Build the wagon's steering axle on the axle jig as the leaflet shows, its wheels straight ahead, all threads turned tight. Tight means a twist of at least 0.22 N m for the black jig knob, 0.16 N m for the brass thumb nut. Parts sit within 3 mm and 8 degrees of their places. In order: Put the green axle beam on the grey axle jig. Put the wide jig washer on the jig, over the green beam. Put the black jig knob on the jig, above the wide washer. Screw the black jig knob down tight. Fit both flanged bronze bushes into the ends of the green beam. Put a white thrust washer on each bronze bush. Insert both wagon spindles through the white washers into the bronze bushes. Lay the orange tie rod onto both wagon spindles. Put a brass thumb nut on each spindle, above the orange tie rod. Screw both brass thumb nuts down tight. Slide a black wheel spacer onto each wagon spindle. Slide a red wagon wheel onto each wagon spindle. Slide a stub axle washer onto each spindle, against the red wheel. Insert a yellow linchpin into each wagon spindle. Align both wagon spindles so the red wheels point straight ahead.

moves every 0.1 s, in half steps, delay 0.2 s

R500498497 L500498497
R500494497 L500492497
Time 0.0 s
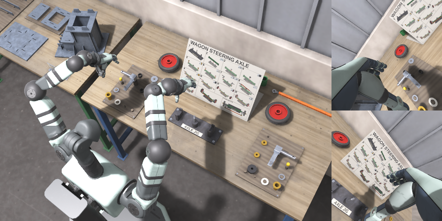C559 R477850474500600499560501580080t513490603i518589604m503590605r489590602e455816390 L390859521501600500439501421080t513510603i518411604m503411605r489410602e320827473

R501480496e500484503 L500480497e504482501
R501462496e500466503 L501462496e503464500
R501450496e499456504 L501450496e504454501
R499450494e496456505 L499448494e506454499
R500456497e500458503 L500456497e504456501
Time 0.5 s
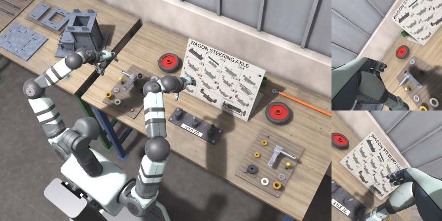C559 R477845474500600499560501580080t513490603i518589604m503590605r489590602e454812390 L390854521501600500439501421080t513510603i518411604m503411605r489410602e320823473

R500470497e508462499 L500468497e499464504
hold
hold
hold
hold
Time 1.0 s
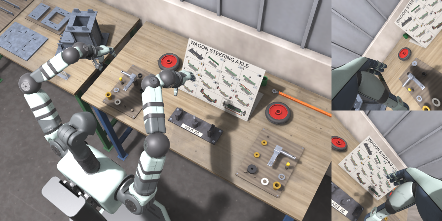C559 R477837474500600499560501580080t513490603i518589604m503590605r489590602e455802390 L389846521501600500439500421080t513510603i518411604m503411605r489410602e320813473

hold
B501500500
L501498496 B505498500
B511496501
B519493502
B527490503
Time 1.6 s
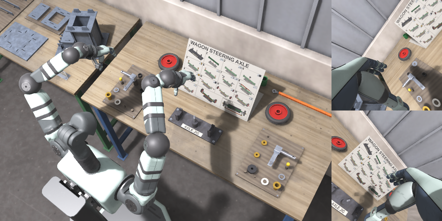C559 R477837475500600499560500580080t513490603i518589604m503590605r489590602e456803390 L390846522501600500439501421080t513510603i518411604m503411605r489410602e320814473

B534487503
B540485504
B545483504
B549482505
B553480505
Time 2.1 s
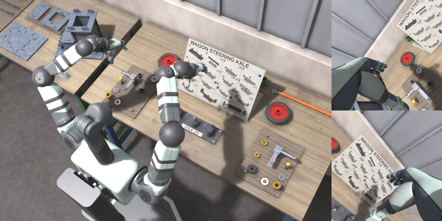C559 R492837486500600499559501581080t513490603i518589604m503590605r489590602e469803400 L404846532501600500440500420080t513510603i518411604m503411605r489410602e333814481

B556479506
B557479506
B558479506
B558479505
B557479505
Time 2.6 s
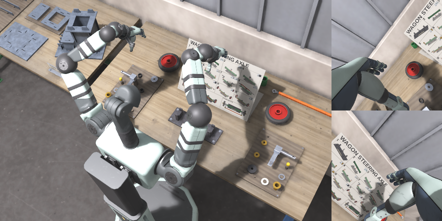C559 R515837504500600499558501582080t513490603i518589604m503590605r489590602e494803417 L427846549501600500442500419080t513510603i518411604m503411605r489410602e356814496

B554480505
B551481505
B547482505
B541484504
B535487503
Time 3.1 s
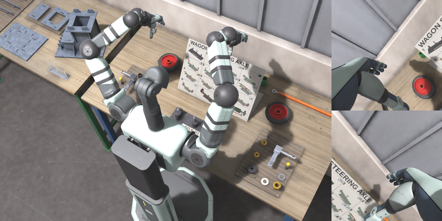C559 R539837524500600499556501583080t513490603i518589604m503590605r489590602e519803436 L449846566501600500443500418080t513510603i518411604m503411605r489410602e379814513

B529489503
B522492502
B515494502
B508497501
hold
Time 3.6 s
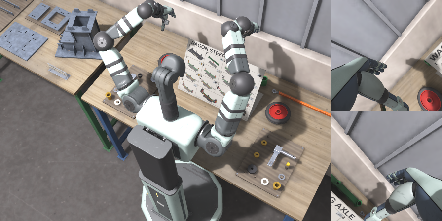C559 R552837534500600499555501583080t513490603i518589604m503590605r489590602e534803447 L462846576501600500444500417080t513510603i518411604m503411605r489410602e394814522

hold
hold
hold
hold
hold
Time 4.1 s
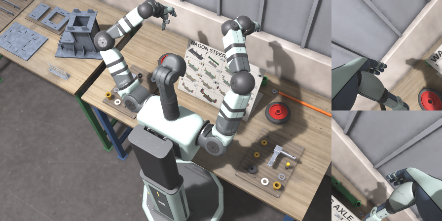C559 R552837535500600499555500583080t513490603i518589604m503590605r489590602e536803449 L462846576501600500444501417080t513510603i518411604m503411605r489410602e395814524

hold
hold
R527524489504502508500t500501500i500499500m500499500r500499500 L513528503492500494500t500499500i500501500m500501500r500501500
R559552481507502516500t500504501i500496501m500496500r500496500 L527560514484498487500t500496501i500504501m500504500r500504500
R585572478508502522500t500507501i500493501m500492500r500493500 L541584523480498484500t500493501i500507501m500508500r500508500
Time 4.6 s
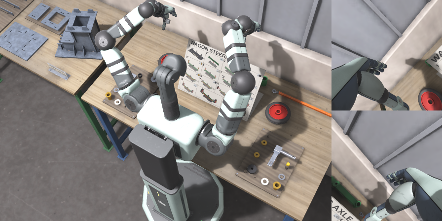C559 R552837535500600499555501583080t513490603i518589604m503590605r489590602e536803449 L463846577501600500444501417080t513510603i518411604m503411605r489410602e396814524

R590576478508502525500t500509501i500491501m500490500r500490500 L545590524481498482500t500491501i500509501m500510500r500510500
R590578475508504525500t500511500i500490500m500489500r500489500 L544594523480496481500t500489500i500510500m500511500r500511500
R583578474511504524500t500505501i500498500m500499500r500494500 L539592522478496480500t500495501i500502500m500501500r500506500
R576582477510504526500t501521500i500489501m500495500r500495500 L538590520478498480500t501479500i500511501m500505500r500505500
R569592481511504527500t500501500i500499500m500498500r500499500 L539592522478498480500t500499500i500501500m500502500r500501500
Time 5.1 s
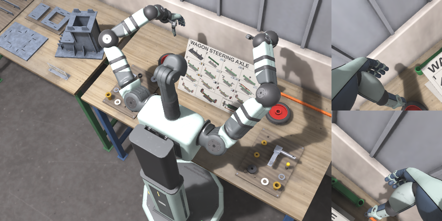C559 R574856530479598506557507582064t513501605i518577605m503578605r490578602e558813440 L474869583517597482446493416063t513499605i518423605m503422605r490422602e396824534

R555604493512504530500t500501499i500497500m500495500r500497500 L541594523478496480500t500499499i500503500m500505500r500503500
R537612502513504531500t500500499 L542594524478496480500t500500499
R522614508512504533500t501521497i500490500m500493500 L542594524478498480500t501479497i500510500m500507500
R514614509512504530500t500499500i500501500m500499500e540588502 L541594523478498480500t500501500i500499500m500501500
R507616511512504530500i500501499 L542594518478496480500i500499499
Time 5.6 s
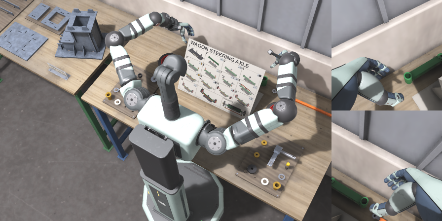C559 R587882529455587517556514581053t513508605i518574606m503574605r490574602e576831433 L485893589534587464446486417053t513492605i518426606m503426605r490426602e399838544

R500614516511504527500 L547590515480496481500
R485608521510504523500 L554582503484498485500
R471598526506502515500 L560568487487498487500
R460580527504502508500 L558548473e541544513
R463556524 L548528469
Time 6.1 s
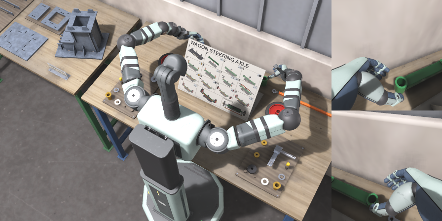C559 R586911535435572525555520581054t513506605i518573605m503573605r490574602e583852434 L498916593547573450445480419054t513494605i518427605m503427605r490426602e409853552

R473528514 L526510477498500499500
R489510504 L509500489
hold
hold
hold
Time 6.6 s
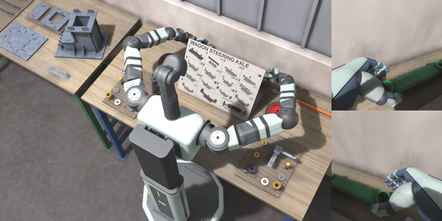C559 R580922539434570527555521581054t513506605i518573605m503573605r490574602e583859439 L507922588549570449445479419054t513494605i518427605m503427605r490426602e415859553

hold
R498496496
L497498497
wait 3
R480514509500498500500 L510518490501498498500
R462532518500496500500 L521536484
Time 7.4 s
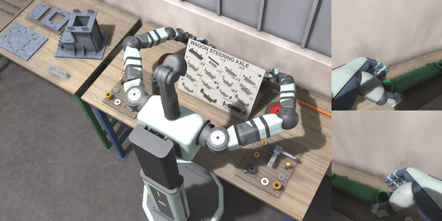C559 R580922539434570527555521581054t513506605i518573605m503573605r490574602e583859439 L507922588549570449445479419054t513494605i518427605m503427605r490426602e415859553

R458538520500496500500 L524542481500498500500
R469530513 L520530482
R481516505 L511514486
hold
hold
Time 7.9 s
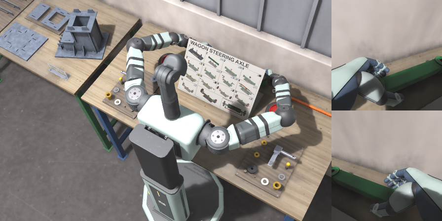C559 R572929543433570525553521582055t513506605i518573605m503573605r490574602e582862443 L512930585550570449446479418054t513494605i518427605m503427605r490426602e418863554

hold
Rt500501500i500497501m500498500r500498500 Lt500499500i500503501m500502500r500502500
Rt500505500i500494501m500495500r500495500 Lt500495500i500506501m500505500r500505500
Ri500494500 Li500506500
Rm500495500r500495500 Lm500505500r500505500
Rt500504500i500496500m500495500r500495500 Lt500496500i500504500m500505500r500505500
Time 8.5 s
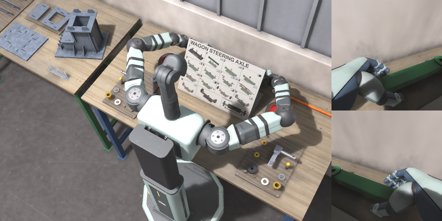C559 R572929543433570525553521582052t513507605i518571606m503572605r490572602e582863444 L512930585550570450446479418051t513493605i518429606m503428605r490428602e419863554

Rt500504500i500495500m500495500r500495500 Lt500496500i500505500m500505500r500505500
Rt500504500i500495500m500495500r500495500 Lt500496500i500505500m500505500r500505500
Rt500504500i500495500m500495500r500495500 Lt500496500i500505500m500505500r500505500
Rt500504500i500495500m500495500r500500499 Lt500496500i500505500m500505500r500505500
Rt500504500i500495500m500500499r500501500 Lt500496500i500505500m500505500r499500500
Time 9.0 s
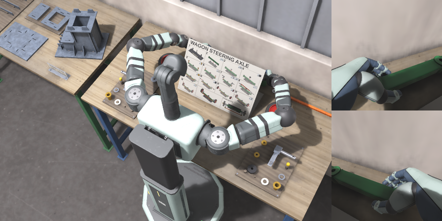C559 R572929543434570525553521582038t513513605i518563605m503564605r490565602e582863444 L512930585550570450446479418037t513487605i518437605m504436605r490436602e419863554

Rt500504500i500495500m500501500 Lt499495500i500505500m500500499r500499500
Rt500505500i500500499 Lt499495500i500505500m500499500
Rt500505500i500500499 Lt500499500i500501500m500502500r500501500
Rt499505500 Lt502483495i500511497m500508498r500503499
Rt500507498i500495499m500497499r500499500 Lt504467487i499521493m500514496r500505499
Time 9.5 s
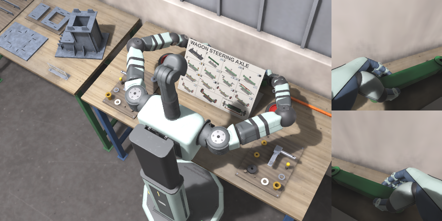C559 R572929543434570525553521582030t513519605i518560606m503563605r490565602e582862444 L512930585550570450446480418029t513482605i518441606m504438605r489436602e419863554

Rt502524491i499485496m500491497r500496499 Lt506457477i499527488m500516494r501507498
Rt505538480i499476492m500487495r500494499
Rt506542476i499474490m500486495r500493499 Lt506457476i499527488m501516494
hold
Rt506540477i500473490m501486496r501493499 L498500499r500505499
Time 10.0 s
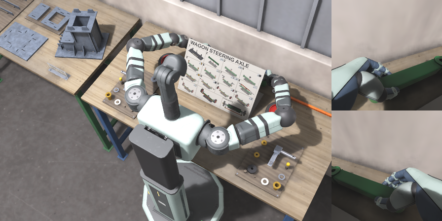C559 R572929542433570525553521582025t513523604i517560605m503562605r489564602e582863444 L512930584550570450446480418024t513479604i517443605m503441605r490439602e419863554

hold
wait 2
R501472498 L498472499
R501442498 L498442499
R500404500e499458489 L500404500
R498378496e497452487 L496378499503500500500
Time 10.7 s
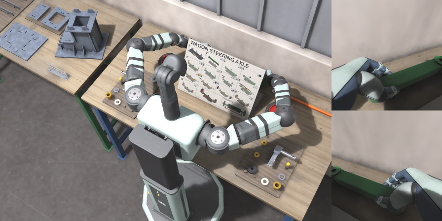C559 R572928542433570524553521582024t512524604i515560605m503561605r490563602e582862443 L512929584550570449446479418024t513479604i519443606m504441606r490439602e418863554

R497368495 L495370496
R499376494 L495376496
R498380493 L495382496
R496382492 L495384496
R493382489 L492384491e503456484
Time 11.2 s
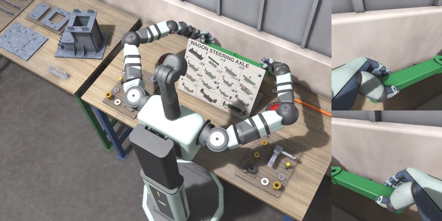C559 R572901542434571525553521582024t512524604i514560605m503561605r490563602e581849439 L512902584550571450446479418024t514478604i519443606m504441606r490439602e415848551

R490380484 L490382487
R488380480502502501500 L488382483
R488386477 L487386481
R487406474 L485404477
R486426473 L485426477502502501500t505459477i498529487m500517493
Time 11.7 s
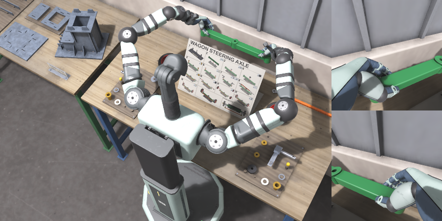C559 R570872540434570525553521582024t512524604i514560605m503561605r490563602e577836436 L510873582550570449446479418024t514478604i519443606m504441606r490439602e414835546

R488456480i502472489m500486495r499493498 L490458484
hold
hold
Ri495475490r500494499
hold
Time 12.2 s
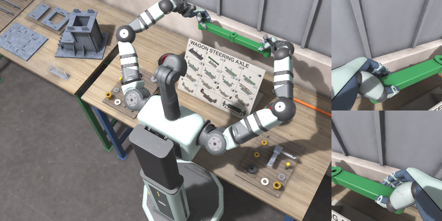C559 R568857535434570526554521582024t513524604i522559605m503561605r489562602e574829433 L508858578549571449445479419024t513479604i517443606m503441606r490439602e414828542

hold
R496492492 L494492492
R495492491 L494492492
R495494493
hold
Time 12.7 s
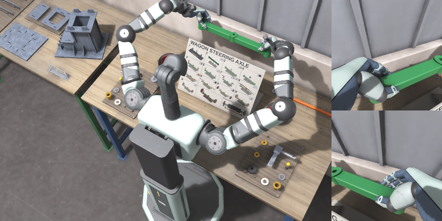C559 R568857535434570526554521582024t512524604i521559605m502561605r488562602e574829433 L508858578549571449445479419024t513478604i517443606m503441606r490439602e414828542

hold
Rt508540476i496474489 B499500500
B493500500
B483500500
L494492492501498498500 B471500500
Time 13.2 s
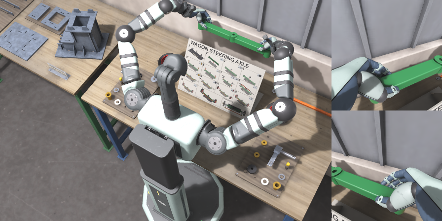C559 R568857535434570526554521582024t511524604i519560605m502561605r488562602e574829432 L508858577549571449445479419024t513478604i517443606m503441606r490439602e413828542

Rt511540477i503472489r501493499 L489488488 B459500500
L489488488 B449501500
B442501500
B437500500
B433500500
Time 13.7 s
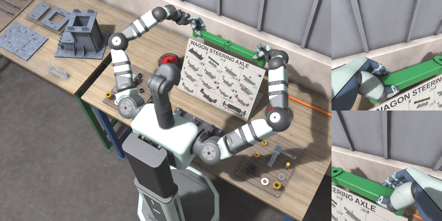C559 R558857521434570526553521582024t511524604i517560605m503561605r489562602e565829418 L499858564549570449445479419024t514478604i517442606m503441606r490439602e403828528

B432500500
B433501500
R498494496500502500500 B436501500
B441501500
B449500500
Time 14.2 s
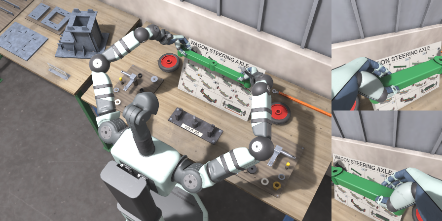C559 R539857492434570526554520582024t511524604i518560605m503561605r489561602e546829390 L480858535549570449445479419024t514478604i517442606m503441606r490439602e384828500

B457500500
B467500500
B479500500
R498496499 Lt504460478i499530486m501518493r500505500 B491500500
hold
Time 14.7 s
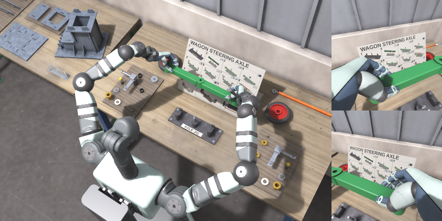C559 R524857471434570526554520582024t511524604i518559605m503561605r489561602e531829369 L465858513549570449445479419024t514478604i517442606m503441606r490439602e371828479

Rt510540476i499473489m501488496
Lr501506499
hold
hold
hold
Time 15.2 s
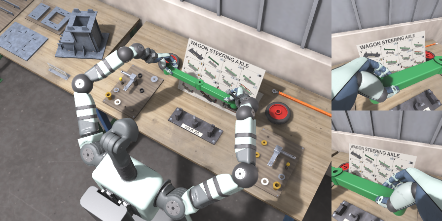C559 R524858471434570526554521582024t511524604i514560605m503561605r489561602e530829367 L465858513549570449446479419023t514478604i518442606m503441606r489440603e369828477

hold
R501498498497502500500
hold
hold
R487522481504500498500 L484522482505500497500
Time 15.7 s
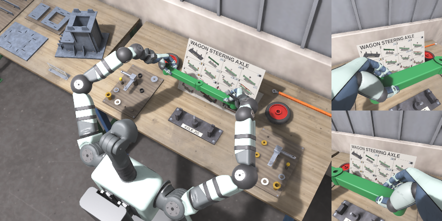C559 R523857470434570526554521582024t511524604i514560605m503561605r489561602e530829367 L464858512549570449445479419023t514478604i518442606m503441606r490440602e369828477

R477554468508500494500 L474554469509500492500
R470580458509502492500 L469580459512498492500
R472586459511502493500 L469584459512498492500
R473594463509502495500 L472592462509500492500
R478596470508502494500 L477594468509500492500
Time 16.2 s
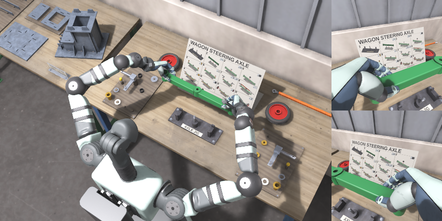C559 R520868465436571529554515583024t511524604i514560605m503561605r489561602e534835359 L461868508552571453445485418023t514478604i518442606m503441606r490440602e359835478

R483592476 L482592478508500494500
R488584483503500497500 L487584484
R493568489 L492568491t503460479m501518492r500506499
R498552493500502500500 L495550493501500498500
R499524494t512540476i503472489m500488496r500493498 L497524497
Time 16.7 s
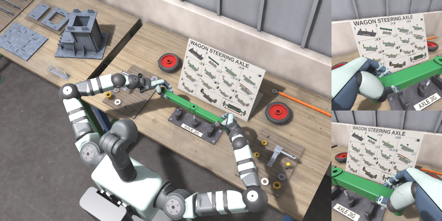C559 R515893459439572534555507583024t511524604i514560605m503561605r489561602e539847351 L456893501555572457445493417023t514478604i518442606m503441606r490440603e349847480

R498506496
hold
hold
L498494496
Lt502460479r501507498
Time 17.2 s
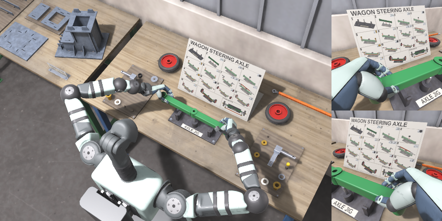C559 R515901458439572534555507583024t512524604i518559605m503561605r488561602e540850351 L456901501555572458445494417023t514478604i518443606m503441606r489440603e349850480

R500494500
R502494501
hold
hold
R497506497501502498500e504516501 L494504495504500498500
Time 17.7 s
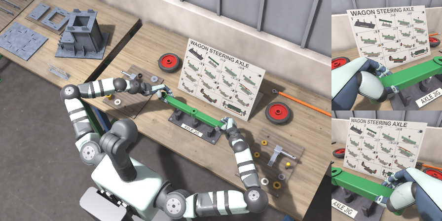C559 R515901459439572534555507583024t512524604i518559605m503561605r488561602e540850352 L456901501555572458445493417023t513478604i518443606m503441606r490440602e349850480

R495514496503502497500e503516505 L492512494
R495514496 L495514496504500498500
R498506499 L498506499
R500504500 L498502499
R500502500 L500502500
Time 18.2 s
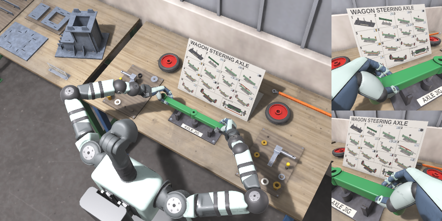C559 R515903459440572535555505584024t512524604i518559605m503561605r488561602e540853352 L455904501556572459445496417023t513478604i518443606m503441606r490440602e349851481

R501502498 L498502499
R500502497 L498502496
R498502496 L498502496
R498500496 L498500496
hold
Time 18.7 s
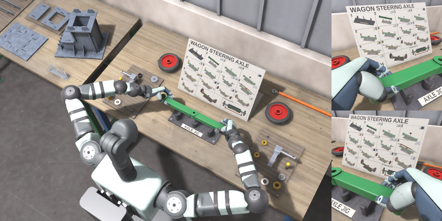C559 R515906459440572535555505584024t512524604i518559605m503561605r488561602e540853352 L455906501556572459445495417023t513478604i518443606m502441606r490440602e349852481

hold
hold
R497514497 L497514497e506516505
R498534499 L497534497
R498546499 L497546497
R501542498 L498540499
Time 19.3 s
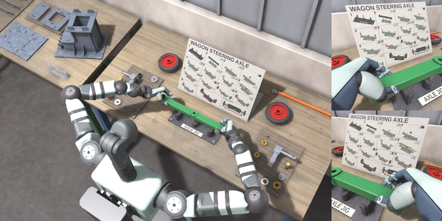C559 R515907459440572535555505584024t512524604i518559605m503561605r488561602e540854352 L455907501556572459445496417023t513478604i518443606m502441606r490440602e349853481

R500536497 L497536497
R498528496 L498528496
R500514497 L500514497
R500502497
Li499530485m502518491r500506499
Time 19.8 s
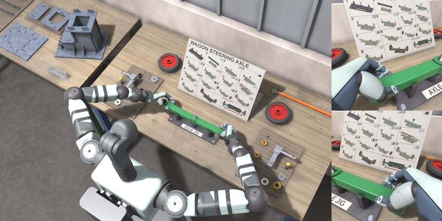C559 R515919459440572535555505584024t512523604i518559605m503560605r488561602e541858355 L455919501556572459445495417023t513478604i518443606m503441606r490441602e351858483

hold
R497502497500500500500t508532485i499479493m500492498r501495499 L498500496498500499500t501468486i499524490m501514494r500504499
Rt503512497i500493498m500497499r500498500 Lt500488497i501508498m499504499r500501500
Rt500499500i500501500m500501500r500501500 Lt501500500i502499501m499499501r501499500
Lt501500500m499499501
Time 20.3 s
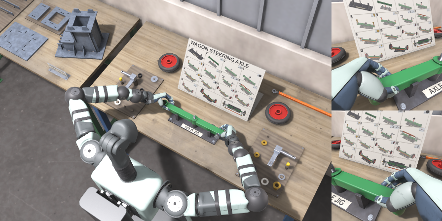C559 R515919459440572535554504584024t513523604i518559605m503560605r488561602e541859355 L455919501556572459445495417023t513479604i516443605m504442605r489441603e351859483

Ri500501500m500501500r500501500 Lt501500500i501499500m499499500r500499500
Rt500500499m500501500r500501500 Lm500499500r500499500
Rt500498500i500503500m500503500r500503500 Lt500502499i501497499m500497499r500496500
Rt500492500i500507500m500507500r500507500 L498500499t500506499i500494499m500493499r500493499
Rt500487500i499510500m500509500r500509500 Lt500510500i500490499m500491499r500491499
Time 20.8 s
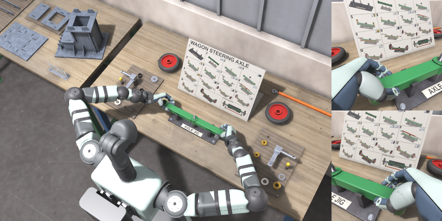C559 R515919459440572535555504584029t513521604i518562605m503562605r488563602e541859355 L455919501556572459445496417028t513481604i518440606m503439606r490439603e351859483

Rt500488500i499510500m501510500r501510500 Lt500510501i500490500m501490500r500490500
Rt500493500i499505500m501506500r501506500 Li500494500m501494500r500493500
Ri500501500m501502500r501502500 Lm501498500r500497500
Ri500498500m500499500r500498500
R501496498m500497500r500497500 L496496499m500501500r500502500
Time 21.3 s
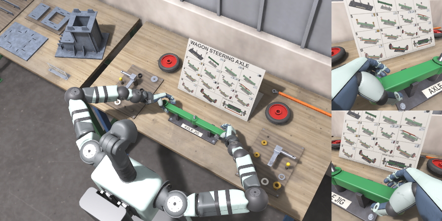C559 R515919459440572535555505584052t512508604i517572606m503574605r489574602e541859355 L455920501556572459445495417051t513492605i518429605m503428605r490427602e351859483

R503492497 L494494501
R505490494 L493492502t500499500
R506488492 L492488504
R510486490 L489484507
R513482490 L485480509
R516478490 L483478512
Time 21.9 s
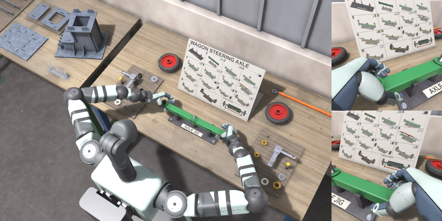C559 R516918459440572535555504584050t512508604i518571606m503571605r489571602e541858354 L454918502556572459445495417050t513492605i518429605m503429605r490429602e350858482

R517476488 L481476510
R516478487 L484478510
R512482489 L487482507
R507488495 L491490505
R503494497
